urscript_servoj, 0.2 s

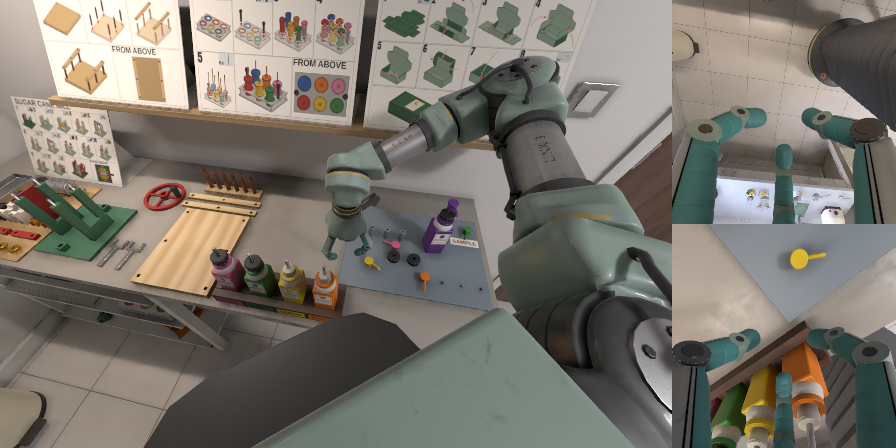R joints 101 43 -122 122 -121 77 73, 412 -207 164, 3 -2 -100, -97 25 -3, 52, tips 0 -34 146, 29 17 146, -29 17 146. L joints 14 130 14 103 -93 134 -117, 269 425 583, 0 0 -100, 5 -100 0, 40, tips 0 28 146, 24 -14 146, -24 -14 146. Torso joints 460. Head -25 50. Camera 94 -32 691, 58 -28 -77, -43 -90 0
servoj([1.7582, 0.7424, -2.1321, 2.1362, -2.1084, 1.3450, 1.2718]) # right
rq_move(162) # right
set_thumb([0.000, -0.034, 0.146]) # right
set_index([0.029, 0.017, 0.146]) # right
set_middle([-0.029, 0.017, 0.146]) # right
servoj([0.2429, 2.2703, 0.2468, 1.7916, -1.6223, 2.3320, -2.0470]) # left
rq_move(184) # left
set_thumb([0.000, 0.028, 0.146]) # left
set_index([0.024, -0.014, 0.146]) # left
set_middle([-0.024, -0.014, 0.146]) # left
set_torso([0.460])
set_head([-0.4430, 0.8729])

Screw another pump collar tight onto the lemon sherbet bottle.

servoj([1.7355, 0.8425, -2.2185, 2.0970, -2.1304, 1.2589, 0.9738]) # right
servoj([0.2417, 2.2712, 0.2473, 1.7911, -1.6222, 2.3314, -2.0460]) # left
rq_move(183) # left
